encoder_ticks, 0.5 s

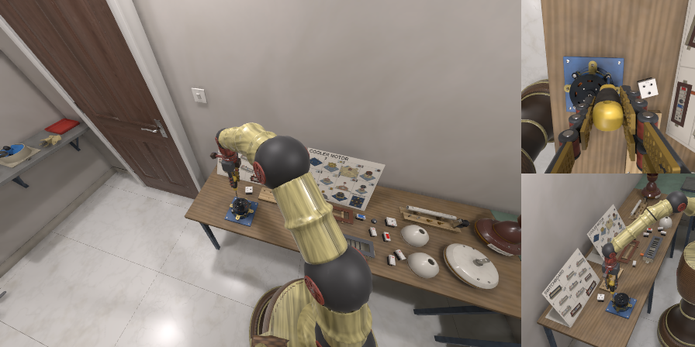R joints -33 30 20 73 1 57 132, 597 377 234, -2 0 -100, 99 -15 -2, 31. Torso joints 271. Base. Camera 55 202 958, 64 4 -77, 7 -100 0
1668,2389,2277,2881,2054,2699,3544,31,271,0,0,2048

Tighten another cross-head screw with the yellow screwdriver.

1667,2381,2280,2885,2050,2696,3840,22,271,0,0,2048
